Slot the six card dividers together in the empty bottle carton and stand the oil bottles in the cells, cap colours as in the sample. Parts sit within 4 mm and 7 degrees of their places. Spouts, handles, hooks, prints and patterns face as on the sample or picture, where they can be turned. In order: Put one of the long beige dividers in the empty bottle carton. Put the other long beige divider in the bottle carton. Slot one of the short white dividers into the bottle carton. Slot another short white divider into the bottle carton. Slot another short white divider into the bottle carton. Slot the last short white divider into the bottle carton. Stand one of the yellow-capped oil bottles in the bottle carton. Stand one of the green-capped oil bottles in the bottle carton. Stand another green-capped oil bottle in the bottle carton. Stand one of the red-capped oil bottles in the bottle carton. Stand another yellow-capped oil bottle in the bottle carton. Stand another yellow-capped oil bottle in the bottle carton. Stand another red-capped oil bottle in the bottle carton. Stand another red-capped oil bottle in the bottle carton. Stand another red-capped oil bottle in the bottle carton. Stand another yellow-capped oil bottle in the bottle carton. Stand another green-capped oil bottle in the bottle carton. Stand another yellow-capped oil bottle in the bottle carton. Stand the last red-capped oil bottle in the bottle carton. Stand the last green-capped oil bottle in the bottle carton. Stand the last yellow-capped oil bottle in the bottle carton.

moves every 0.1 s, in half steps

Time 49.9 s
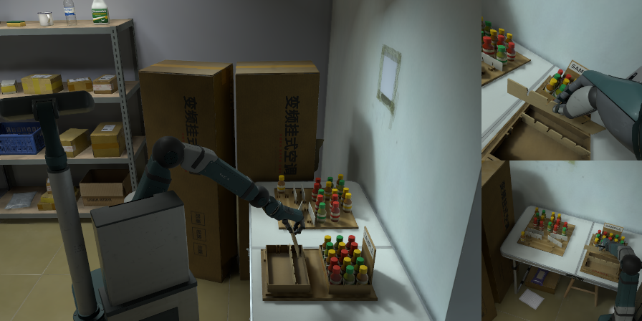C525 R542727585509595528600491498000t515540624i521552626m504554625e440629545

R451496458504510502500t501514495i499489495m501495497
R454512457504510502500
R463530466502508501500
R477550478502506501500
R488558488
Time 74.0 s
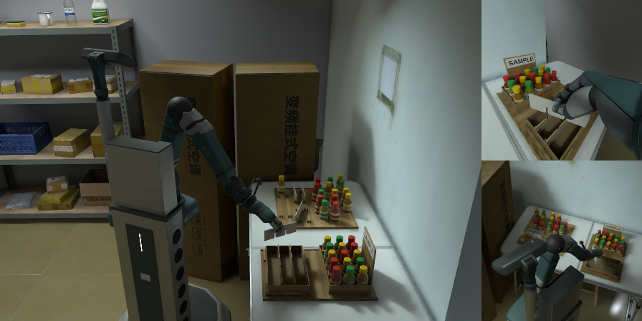C525 R531729593558580515535492407000t516541624i522554625m504553625e438625640

B564495434
B561495437
B558496441
B554496446
B549497450
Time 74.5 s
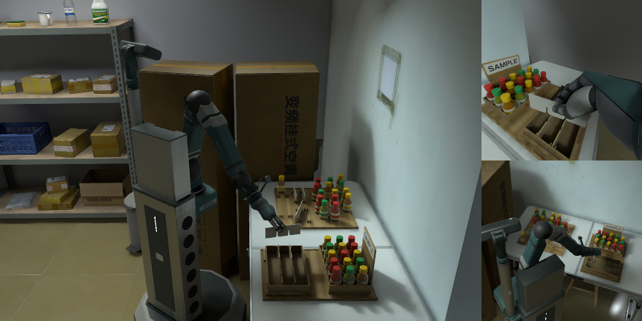C525 R533729593560580501512492401000t516541624i522554625m504553625e454625662

B545497455
B539498461
B533498468
R500500500 B527498475
B522499481
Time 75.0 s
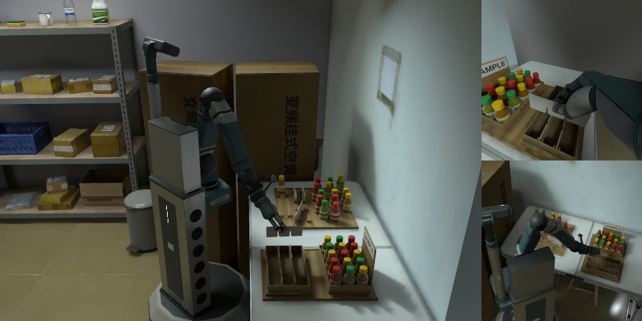C525 R535729593560580492497492400000t516541624i522554625m504553625e467625673

B516499488
R500500500 B509499493
hold
hold
hold
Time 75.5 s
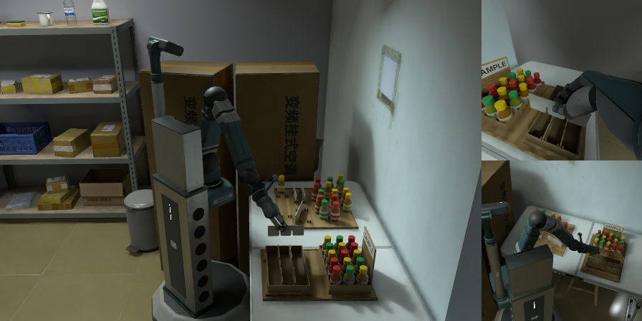C525 R536729594560580491496492400000t516541624i522554625m504553625e470625675

hold
hold
hold
hold
hold
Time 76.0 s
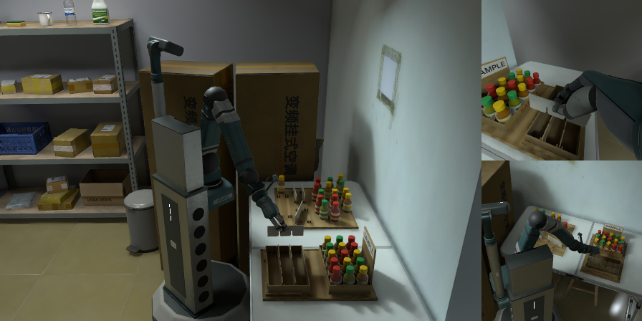C525 R536729594560580491496492400000t516541624i522554625m504553625e470625675

R499498493498502499500
R497500488497502497500
R496516489495504496500
R495534491494502495500
R498542495495502496500
